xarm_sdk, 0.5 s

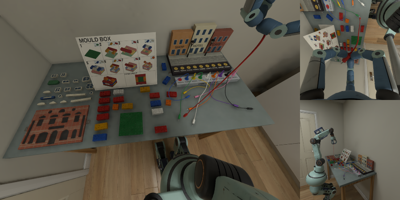R 219 9 468, 17 23 -96, -86 52 -3, 9, tips 0 -15 133, 8 6 130, -9 7 131. Base. Camera 52 203 552, 49 -6 -87, -12 -99 0
arm.set_servo_cartesian([219.3, 8.9, 468.3, -178.2, 16.7, -120.6])
arm.set_gripper_position(51)
arm.move_thumb(0.0, -15.2, 132.6)
arm.move_index(8.0, 5.9, 130.4)
arm.move_middle(-9.2, 7.0, 130.7)
base.move(0.0, 0.0, 0.0)

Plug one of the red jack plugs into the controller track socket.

arm.set_servo_cartesian([218.7, 8.2, 468.5, -178.2, 16.8, -120.6])
arm.set_gripper_position(0)
arm.move_thumb(0.0, -9.4, 129.6)
arm.move_index(6.1, 0.9, 127.5)
arm.move_middle(-8.2, 2.0, 128.6)
base.move(-12.5, -75.9, 0.0)
